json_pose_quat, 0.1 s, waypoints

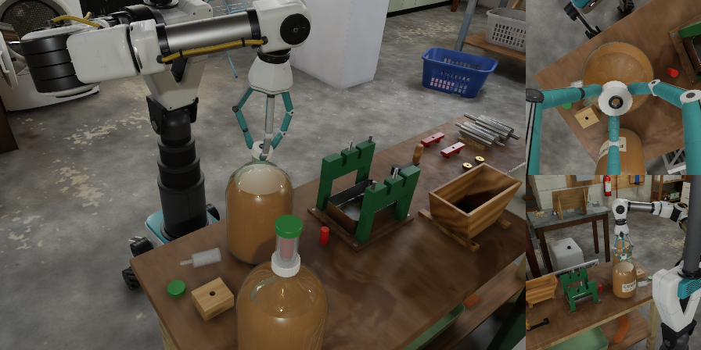R 500 -77 284, -9 -3 -100, 91 40 -10, 38, tips 0 -23 198, 23 14 199, -23 14 199. Camera 1047 -574 750, -59 55 -59, 67 75 2
{"arm": {"position": [0.500, -0.077, 0.284], "rotation": [0.031, -0.548, -0.835, 0.038], "gripper": 0.038, "thumb": [0.000, -0.023, 0.198], "index": [0.023, 0.014, 0.199], "middle": [-0.023, 0.014, 0.199]}}

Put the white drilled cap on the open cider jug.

{"arm": {"position": [0.498, -0.079, 0.283], "rotation": [0.015, -0.496, -0.868, 0.015], "gripper": 0.023, "thumb": [0.000, 0.001, 0.190], "index": [-0.013, -0.004, 0.184], "middle": [0.014, -0.005, 0.184]}}
